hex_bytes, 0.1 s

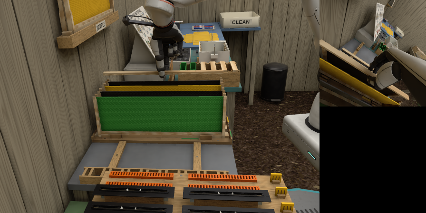R -9 339 1044, -1 100 0, 11 0 99, 14, tips 21 49 176, 34 84 178, 9 84 177, -15 60 80, -31 60 72. Base. Camera 537, -2 42 91, 100 5 0

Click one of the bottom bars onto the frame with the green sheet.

8006DB804800800800FFF800800800800800800800800800800800800800800800800800800
